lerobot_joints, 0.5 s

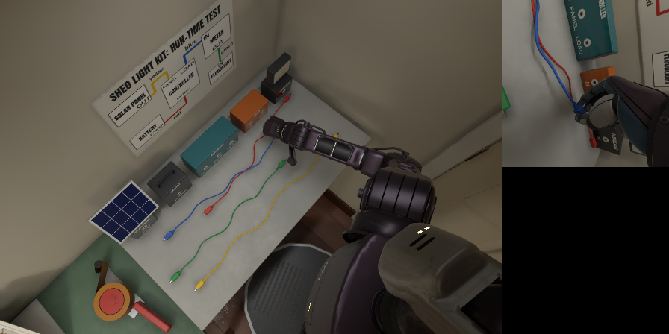R joints -19 34 6 93 9 -41 -3, 354 -433 49, -2 -46 -89, 100 7 -5, 9, tips 13 29 104, 20 50 106, 5 51 105, -9 35 47, -18 34 43. Torso joints 879. Base. Camera 227 45 1075, 14 -30 -94, -91 -41 0
{"j1.pos": -18.9, "j2.pos": 33.6, "j3.pos": 6.3, "j4.pos": 93.1, "j5.pos": 8.6, "j6.pos": -41.1, "j7.pos": -3.1, "grip.pos": 11, "thumb_x.pos": 12.6, "thumb_y.pos": 28.6, "thumb_z.pos": 104.2, "index_x.pos": 20.1, "index_y.pos": 50.1, "index_z.pos": 105.5, "middle_x.pos": 5.4, "middle_y.pos": 50.5, "middle_z.pos": 104.7, "ring_x.pos": -8.7, "ring_y.pos": 35.2, "ring_z.pos": 47.2, "little_x.pos": -18.2, "little_y.pos": 34.5, "little_z.pos": 42.8, "t1.pos": 879.3, "forward.pos": 0.0, "left.pos": 0.0, "turn_left.pos": 0.0}

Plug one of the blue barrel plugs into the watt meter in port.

{"j1.pos": -20.6, "j2.pos": 46.6, "j3.pos": -3.6, "j4.pos": 96.4, "j5.pos": 20.9, "j6.pos": -38.7, "j7.pos": -14.0, "grip.pos": 0, "thumb_x.pos": 14.8, "thumb_y.pos": 45.9, "thumb_z.pos": 97.7, "index_x.pos": 18.7, "index_y.pos": 39.6, "index_z.pos": 102.3, "middle_x.pos": 4.8, "middle_y.pos": 43.6, "middle_z.pos": 101.7, "ring_x.pos": -8.2, "ring_y.pos": 36.1, "ring_z.pos": 46.8, "little_x.pos": -18.0, "little_y.pos": 35.0, "little_z.pos": 42.7, "t1.pos": 879.3, "forward.pos": 0.1, "left.pos": 0.1, "turn_left.pos": 0.0}
